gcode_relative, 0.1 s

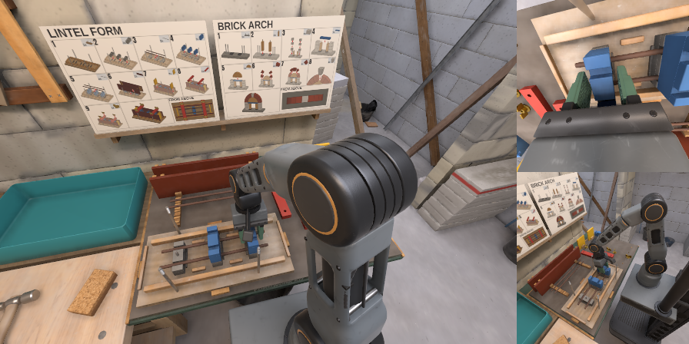R 342 104 107, -27 0 -96, -1 100 0, 44. Base. Head -12 44. Camera 21 150 677, 70 -15 -69, -21 -98 0

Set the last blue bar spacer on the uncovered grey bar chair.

G91 G1 X0.2 Y-0.1 Z11.1 A0.0 B0.0 C-2.5 S43.6
